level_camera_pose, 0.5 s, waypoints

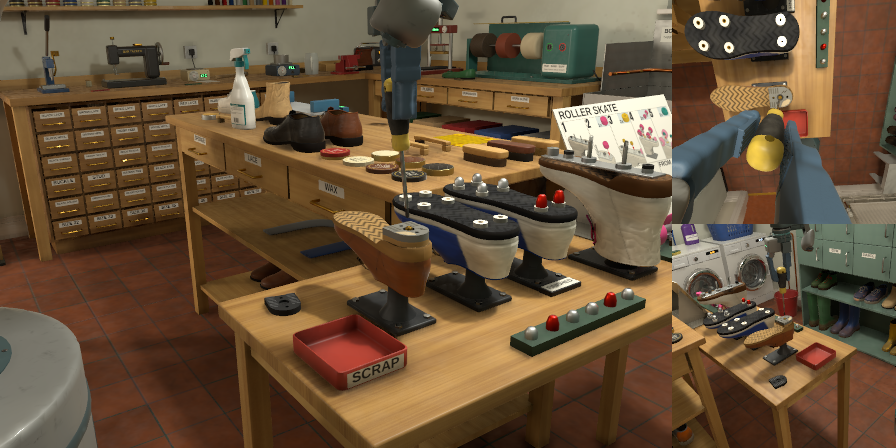R 89 110 843, 1 100 1, 21 0 -98, 31. Camera 447, -1 31 95, 100 3 0
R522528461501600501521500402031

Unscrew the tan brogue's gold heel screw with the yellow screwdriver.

R520527466500600500417500445023
